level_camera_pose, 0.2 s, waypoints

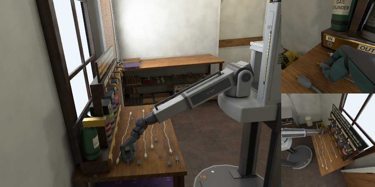R -140 787 1023, 7 83 -55, -98 -4 -18, 0, tips 19 36 120, 16 61 122, 6 34 82, -8 30 74, -17 31 66. Base. Camera 798, -3 34 94, 100 8 0
R465697506507583445402496482000t500500500i500500500m500500500r500500500l500500500 B500500500

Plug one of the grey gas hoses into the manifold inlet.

Rt498513495i502486496m500499496r500499496l501499497
